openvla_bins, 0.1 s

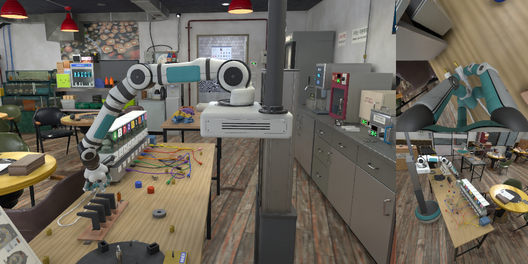R -464 259 1475, 3 72 69, -12 69 -71, 39, tips 0 28 100, 14 -1 144, 16 22 108, -16 22 109, -13 -2 144. Base. Camera 1418, -1 -98 -21

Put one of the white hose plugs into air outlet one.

126 113 120 131 126 137 62 128 128 128 128 128 128 128 128 128 128 128 128 128 128 128 128 128 128
